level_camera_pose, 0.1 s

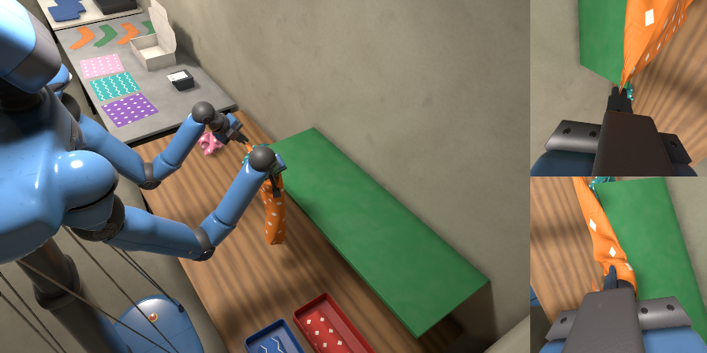R 47 889 881, 18 81 55, 86 -40 31, 6. L -61 890 1055, 55 77 34, -65 64 -40, 2. Base. Camera 1348, 1 72 70, 100 -2 0
R512722470518581555586460531006 L485722514555577534435564460002 B500500500

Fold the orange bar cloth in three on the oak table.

R512722470518581555586460531000 L485722514555577533435564460000
